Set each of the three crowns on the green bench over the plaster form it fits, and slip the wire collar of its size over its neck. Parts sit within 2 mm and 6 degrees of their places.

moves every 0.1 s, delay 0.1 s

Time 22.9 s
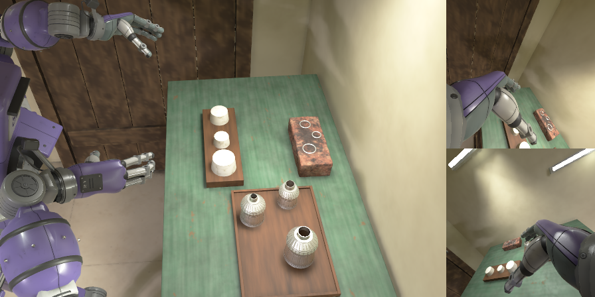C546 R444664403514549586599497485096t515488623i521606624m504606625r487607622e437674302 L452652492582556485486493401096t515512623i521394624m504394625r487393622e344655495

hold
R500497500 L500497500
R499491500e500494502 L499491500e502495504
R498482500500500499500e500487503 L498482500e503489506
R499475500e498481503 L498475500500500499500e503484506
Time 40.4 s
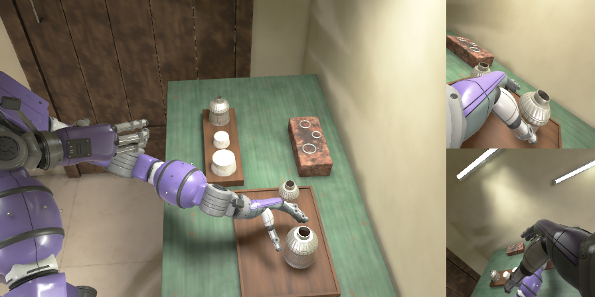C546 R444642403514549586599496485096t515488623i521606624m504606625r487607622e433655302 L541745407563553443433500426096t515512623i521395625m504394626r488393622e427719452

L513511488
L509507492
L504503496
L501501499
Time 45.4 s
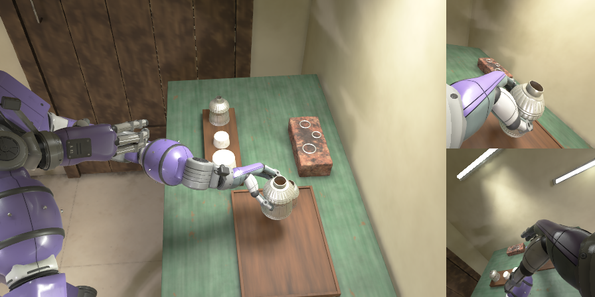C546 R444641403514549586599496486096t515488623i521606624m504606625r487607622e433655302 L529726427574553458450500413067t515494625i521412626m504411625r487413622e422718465

L470499544500489500500e475503527
L470500543500489499500e474501527
L470500542500489499500
L470502543500489500500
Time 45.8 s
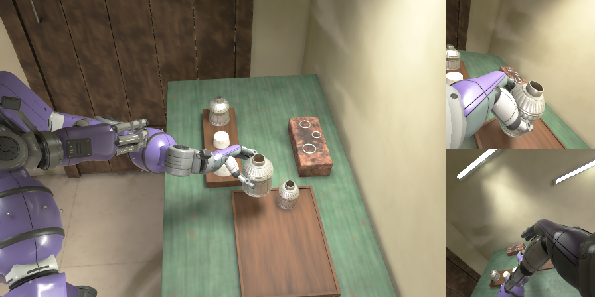C546 R444642403514549586599496486096t515488623i521606624m504606625r487607622e433655302 L517725445580552470465500407067t515494625i521412626m504411625r487413622e412720476

L471503544500489500500
L471504543500488500500e473493523
L471505542500488500500e474491523
L474505538500490500500
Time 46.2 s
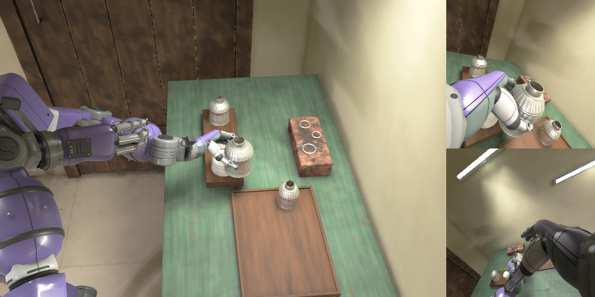C546 R444641403514549586599496486096t515488623i521606624m504606625r487607622e433655302 L504727463583553483480500402067t515494625i521412626m504411625r487413622e400718486

L477506533500491500500
L484503524500493500500
L489503516500495500500
L494501509
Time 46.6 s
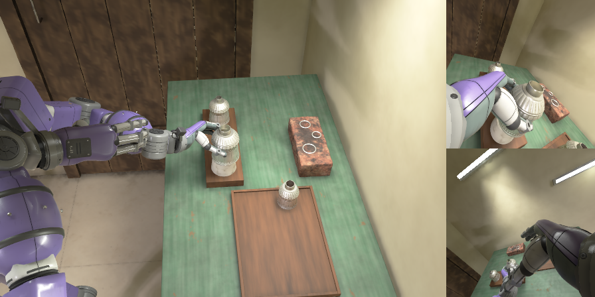C546 R444641403514549586599496486096t515488623i521606624m504606625r487607622e433655302 L496729475585553492491500400067t515494625i521412626m504411625r487413622e391715493

L497501504
L499500502
hold
hold
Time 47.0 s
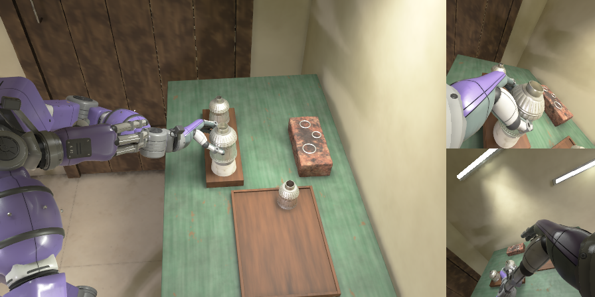C546 R444642403514549586599496485096t515488623i521606624m504606625r487607622e433655302 L495729477585552493492500400067t515494625i521412626m504411625r487413622e389715494

L500506498501500501500
L500512497501500502500
L500516497e500503497
L500517499
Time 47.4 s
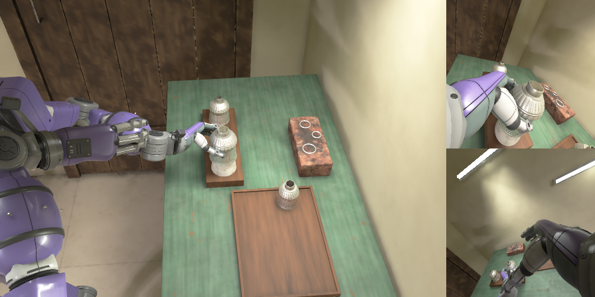C546 R444642403514549586599496485096t515488623i521606624m504606625r487607622e433655302 L495732477584554494492501400067t515494625i521412626m504411625r487413622e389716493

L500518500
L499519500
L499515500t500482499r501504500
L500513500
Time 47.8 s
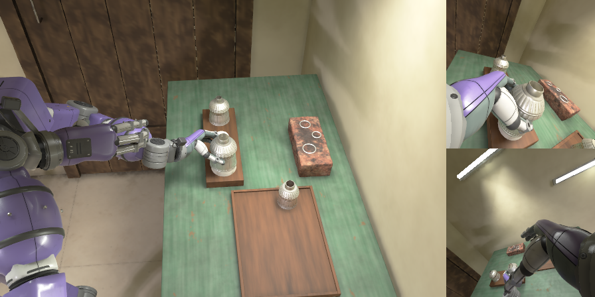C546 R444642403514549586599496485096t515488623i521606624m504606625r487607622e433655302 L495740476584554494492501400067t515494625i521412626m504411625r487413622e388718491

L500511500
L499509500
L499506500
hold
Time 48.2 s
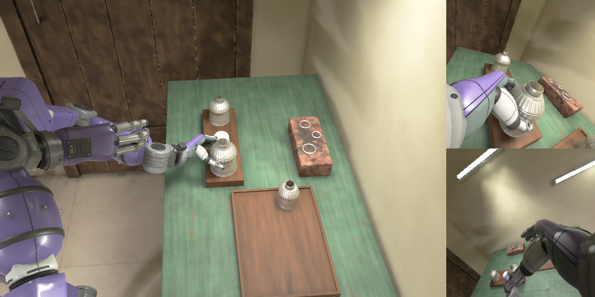C546 R444642403514549586599496485096t515488623i521606624m504606625r487607622e433655302 L495744476584554494492501400067t515494625i521412626m504411625r488413622e387719490

hold
L500502500500501501500t499491500i500504500m500503500r500502500
L500502500500502501500t499500500i499500500m499500500r499500500
L500501500500503500500t500501500i500499500m500499500r500499500
L500501500500503500500t499501500i500498500m500498500r500498500e499494506
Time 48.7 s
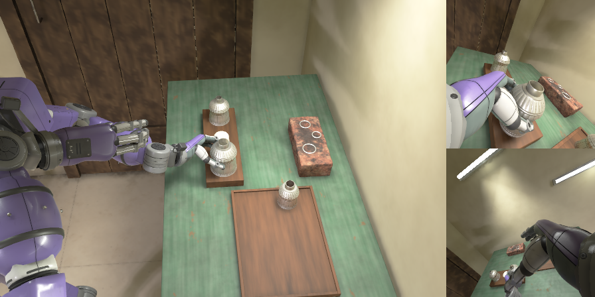C546 R444642403514549586599496485096t515488623i521606624m504606625r487607622e433655302 L495744476584554493491501400069t516495625i521412626m504410625r488413622e387719490

L499500501t499502500i500498500m500498500r500497500
L497500501t499502500i500497500m500497500r500497500
L491499501t499509500i500492500m500492500r500490500
L485497502t500512499i500490500m500488500r500487500
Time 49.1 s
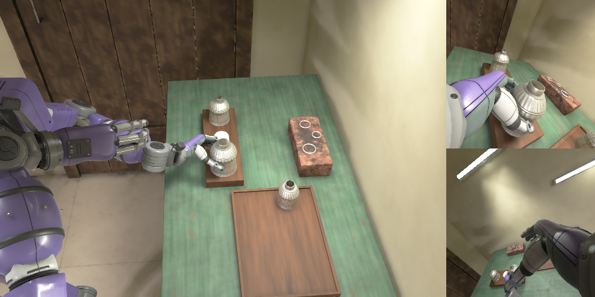C546 R444642403514549586599496485096t515488623i521606624m504606625r487607622e433655302 L494745477584554491488501401074t516497625i521409626m504408625r488410622e386717492

L480493502i500493500m500492500
L479488502i500495500e484492509
L483479501t500502500e486493508
L492470500500501500500r500499500e495491508
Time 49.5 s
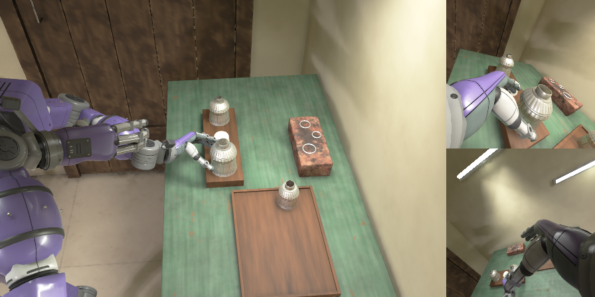C546 R444641403514549586599496486096t515488623i521606624m504606625r487607622e433655302 L486742477584554491488501401096t516509624i521398625m504397625r488397622e380714496

L510463496500502500500e512492504
L526460493500503501500e528496497
L537460489500503501500e538500491
L540465486500504500500e542502486
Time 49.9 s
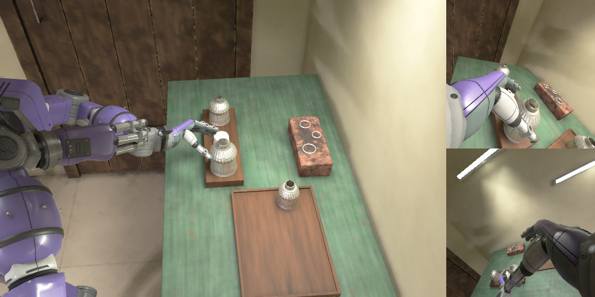C546 R444641403514549586599496485096t515488623i521606624m504606625r487607622e433654302 L489727476583554489486501401096t515510624i521398625m504397625r488396622e384712497

L543474482500505500500e542504482
L546483478500506500500e542505477
L546495475500507501500e538505474
L544508473500507501500e533506472
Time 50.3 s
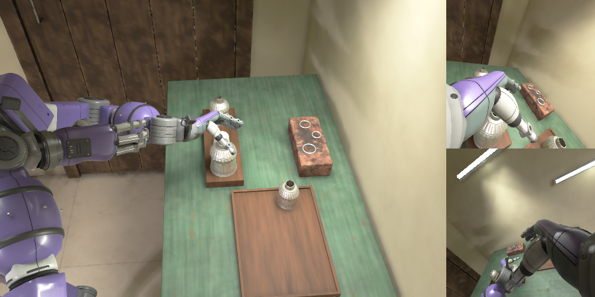C546 R444642403514549586599496485096t515488623i521606624m504606625r487607622e433655302 L507716469582555483480500402096t515510624i521398625m504397625r488396622e402713490

L536524474500506500500e522510474
L526537476500505500500e512513477
L516544480500505500500e503514481
L510543485e499513485
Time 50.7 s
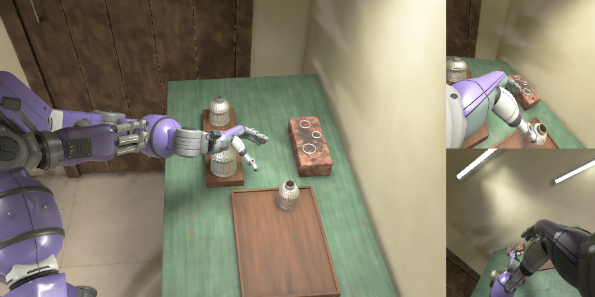C546 R444642403514549586599496485096t515488623i521606624m504606625r487607622e433655302 L523724458579556476471500404096t515510624i521398625m504397625r488396622e413717479

L505537489500502500500
L502527492500502500500
L501514496
L500507499
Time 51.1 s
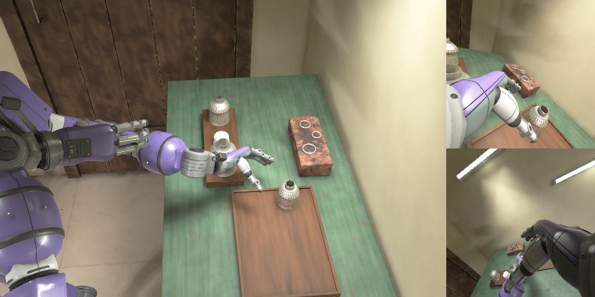C546 R444642403514549586599496485096t515488623i521606624m504606625r487607622e433655302 L526738452578556473467500406096t515510624i521398625m504397625r488396622e412721474

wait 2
L500500500
hold
L501501499t500496501i500501500m500503500r500502500
L507504498t500490501i500506500m500508500r500508500
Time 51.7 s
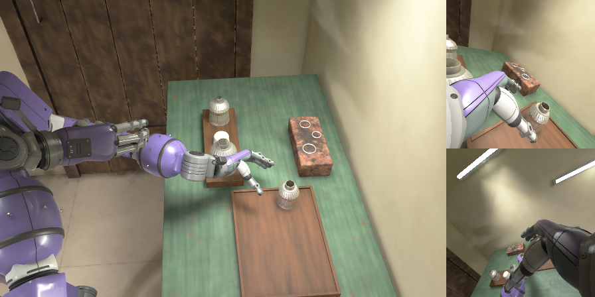C546 R444642403514549586599496485096t515488623i521606624m504606625r487607622e433655302 L526740452578556473467500406096t515510624i521398625m504397625r488396622e412722473

L514509496t500487500i500509499m500512500r500511500
L520513493i500507499m500505500r500510500
L522516491t499498499i500501499m500505500r500504500
L522516491t499498500i500501500m500502500r500503500
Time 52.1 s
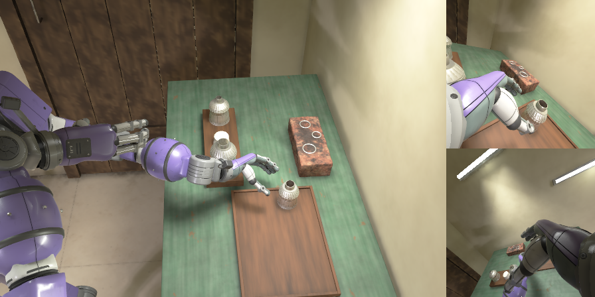C546 R444642403514549586599496485096t515488623i521606624m504606625r487607622e433655302 L531744451578556473467500406074t516497624i521408625m504407625r488407622e416722469

L520515492t499500500i500502500m500503500
L519513493m500501500
L515511495
L510507497
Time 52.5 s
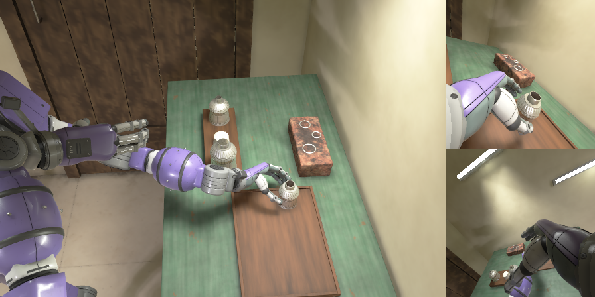C546 R444642403514549586599496485096t515488623i521606624m504606625r487607622e433655302 L540750447578556472466500406071t515496624i521410625m504410625r488410622e423721460

L504503499
L501501499
hold
L500500500
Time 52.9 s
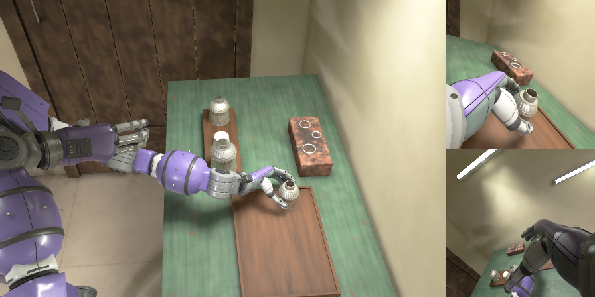C546 R444642403514549586599496485096t515488623i521606624m504606625r487607622e433655302 L542752446578556473467500406071t514496624i521410625m504410625r488410622e425720456

hold
Lt501497500i500503500m500503500r500502500
Lt501491500i500509500m500508500r500508500
Lt500487500i500512500m500512500r500512500
Lt500488500i500512500m500512500r500512500
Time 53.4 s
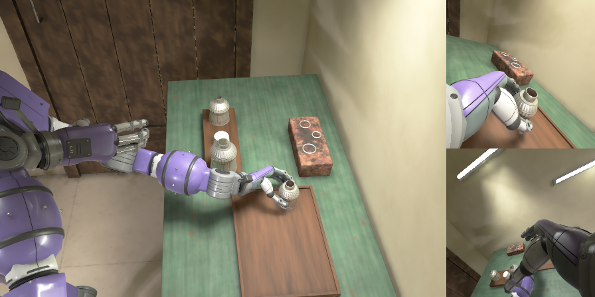C546 R444642403514549586599496485096t515488623i521606624m504606625r487607622e433655302 L542752446578556473467500406059t515491624i521416625m504416625r488415622e425720456

Lt500490500i500511500m500512500r500511500
Lt500499500i500501500m500499500r500504500
Lt501491499i500503499m500499499
Lt501483498i500505499m500500499r500498500
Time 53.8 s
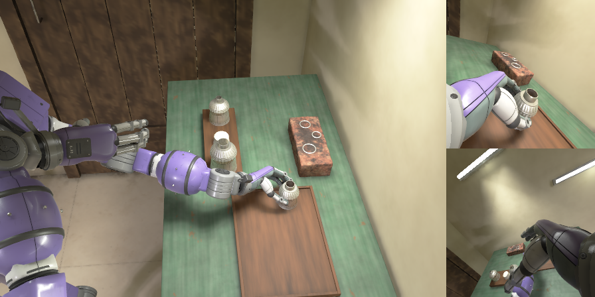C546 R444642403514549586599496485096t515488623i521606624m504606625r487607622e433655302 L542752446578556473467500406049t515487625i521422626m504422626r488426622e425720456

L500499500i500508499m500503499r500501500
L500491500t500483497i500512499m500507499r500504499e501496505
L500481502499499500500e501494509
L499471506t501483497i500512498
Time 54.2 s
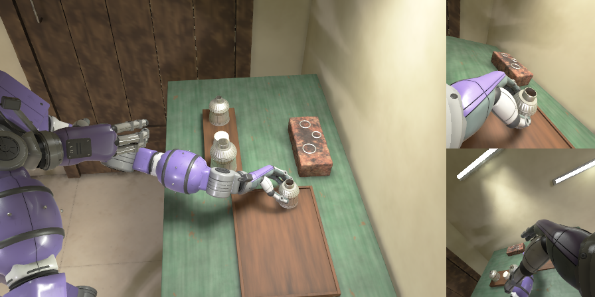C546 R444641403514549586599496485096t515488623i521606624m504606625r487607622e433655302 L542749446578556473467500406047t515484624i521422626m504422625r488426622e425720457

L497464511500499500500t501482497
L494457519500498500500
L491455526500497500500e496488525
L487456533500496500500e493487529
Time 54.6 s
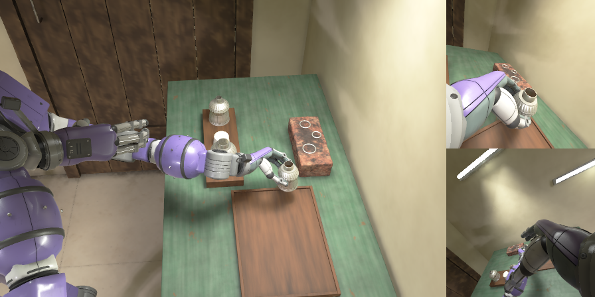C546 R444642403514549586599496486096t515488623i521606624m504606625r487607622e433655302 L541734452579556475470500405047t515485624i521423625m504423625r488427621e425717463

L482461537500496500500e489489531
L475472541500495500500e482493533
L470481543500495500500e476494534
L465491543500494500500e470495534
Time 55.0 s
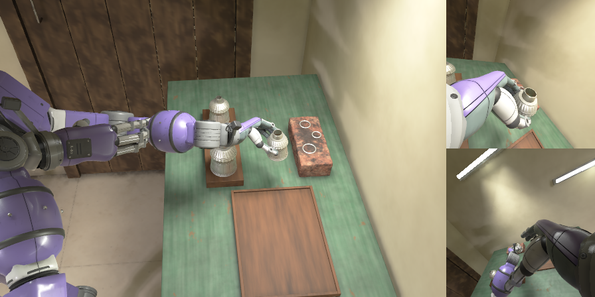C546 R444642403514549586599496486096t515488623i521606624m504606625r487607622e433655302 L532720468580556480476500403047t515485624i521423625m504423625r488427621e420713476

L463498542500494500500
L461506542500494500500
L462511539500495500500
L460518536500495500500e458490527
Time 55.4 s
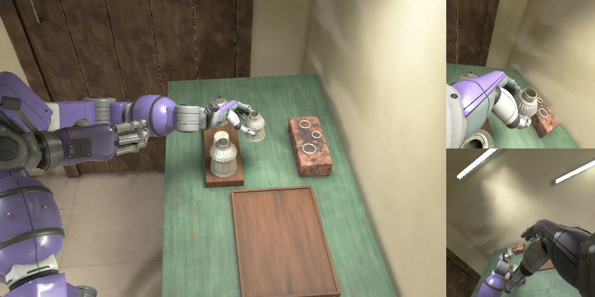C546 R444642403514549586599496486096t515488623i521606624m504606625r487607622e433655302 L516720486582556487484500401047t515485624i521423625m504423625r488427621e406711490

L460522533500495500500e459488525
L463525527500496500500e462490519
L466527523500497501500e467492513
L475521516500497500500e476494508
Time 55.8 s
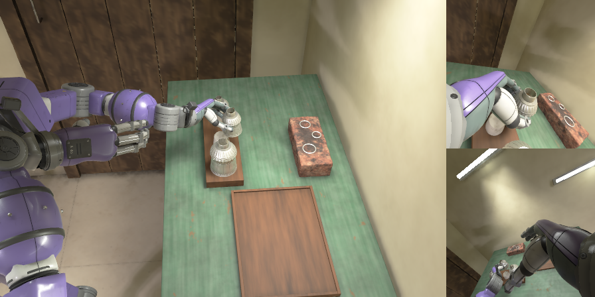C546 R444642403514549586599496486096t515488623i521606624m504606625r487607622e433655302 L500729499583556492490500400047t515485624i521423625m504423625r488427621e388707500

L483516511e484497505
L490509506
L495503504
hold
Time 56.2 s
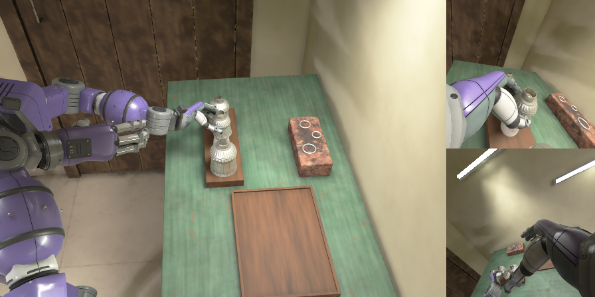C546 R444642403514549586599496486096t515488623i521606624m504606625r487607622e433655302 L493735503583556493492500400047t515485624i521423625m504423625r488427621e380705502

hold
hold
L500502500500500503500
L500504500500500505500
L500505500501500505500
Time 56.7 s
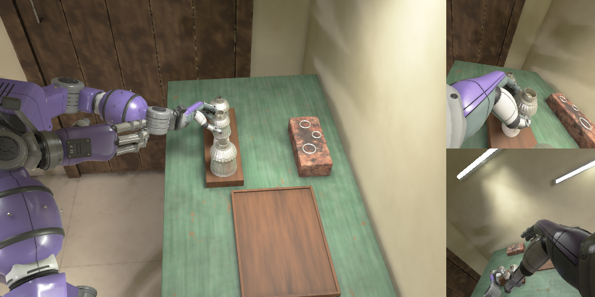C546 R444642403514549586599496485096t515488623i521606624m504606625r487607622e433655302 L493735503582557494492500400047t515485624i521423625m504423625r488427621e380704503

L500508500501500505500
L500513500500500504500
L500517500
L500518500
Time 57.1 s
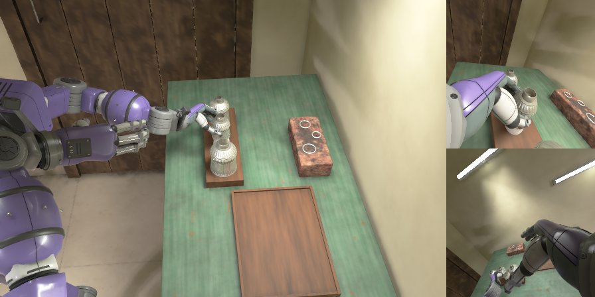C546 R444642403514549586599496485096t515488623i521606624m504606625r487607622e433655302 L493739504578563494492500400047t515485624i521423625m504423625r488427621e382705502

L500515500
L500512500
L500511500e501504497
Le501501499
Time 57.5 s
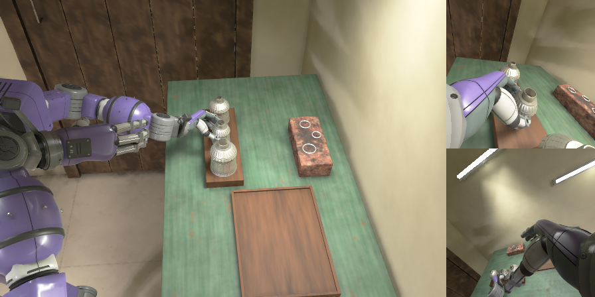C546 R444642403514549586599496485096t515488623i521606624m504606625r487607622e433655302 L493746503578563494492500400046t515485624i521423625m504423625r488427621e381709500

L500502500
hold
hold
L499501500500501500500t500490499i499505500m500503500r500500501
L499501501500502500500t499500500i499500500m500501500r500501500
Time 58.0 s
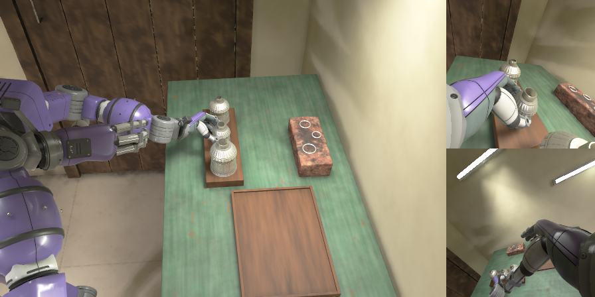C546 R444642403514549586599496485096t515488623i521606624m504606625r487607622e433655302 L493747503578563494492500400046t515485625i521423625m504423625r488428621e382709499

L500501501500502500500t500501500i500499500m500499500r500499500
L500501501500502500500t500501500i501499500m500498500r500498499
L499501500500502500500t500501500i501498500m500497500r500497500
L496500500t500502500i500497500m500497500r500497500
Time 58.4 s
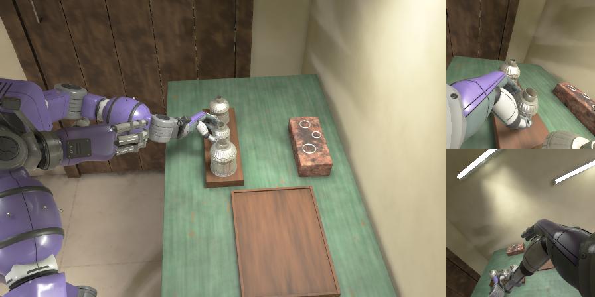C546 R444642403514549586599496485096t515488623i521606624m504606625r487607622e433655302 L493747504578563492490500401050t516487625i521422625m504422625r488427621e381708500

L491499501t499508500i500492500m500492500r500487500
L486497502t499511500i500489500m500489500r500484501
L483495503t500508500r500487500e487485509
L481492502r500494500
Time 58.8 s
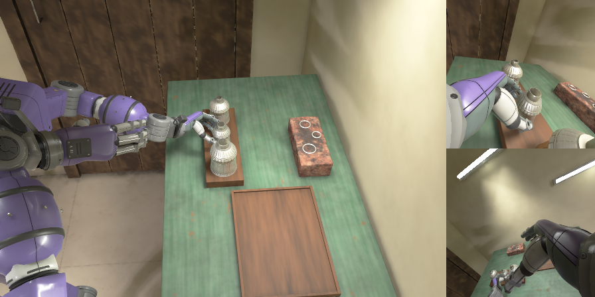C546 R444642403514549586599496486096t515488623i521606624m504606625r487607622e433655302 L489747504577563491489500401066t515494625i521413626m504413626r488414622e378706502

L481483502e483486508
L486475501500500501500e485489506
L502468500500500502500e503484507
L521464497500500502500e523482506
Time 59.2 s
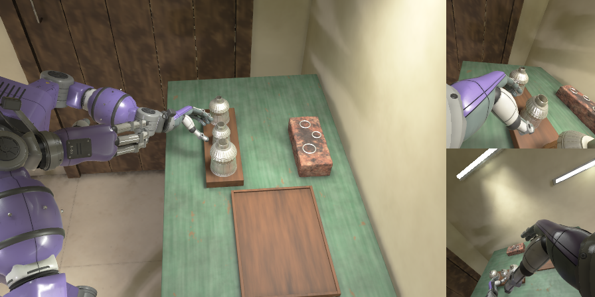C546 R444642403514549586599497486096t515488623i521606624m504606625r487607622e433655302 L482740505577563491489500401074t515498625i522409626m504409625r488408622e371700505

L534466492501500503500e536490501
L538471488501500505500
L539479481501500506500
L537486474501501506500
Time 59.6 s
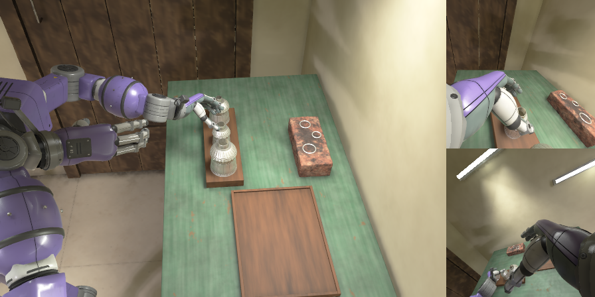C546 R444642403514549586599496485096t515488623i521606624m504606625r487607622e433654302 L494727502574567492489500401074t515498625i522409626m504409625r488408622e384696505

L532485468501501506500
L522483468501501505500
L511485473500501503500
L504489481500500502500
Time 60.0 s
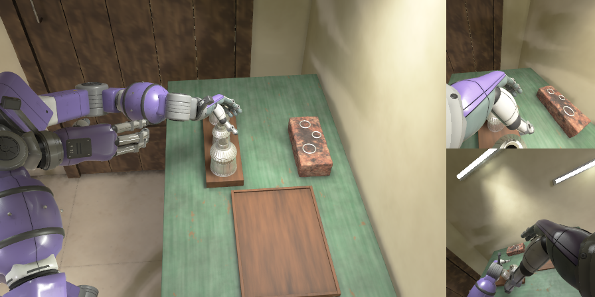C546 R444642403514549586599496485096t515488623i521606624m504606625r487607622e433654302 L506721490568573492488500401074t515498625i522409626m504409625r488408622e402704496

L501494491500500501500
hold
hold
B501500500
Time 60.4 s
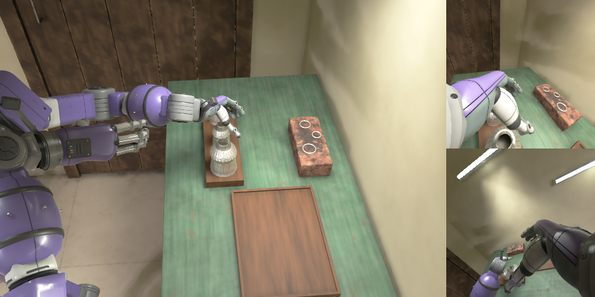C546 R444642403514549586599496485096t515488623i521606624m504606625r487607622e433654302 L507718485566574492488500401074t515498625i522409626m504409625r488408622e406705493

L500500500 B508504500
B521510500
B535517500
B546522500
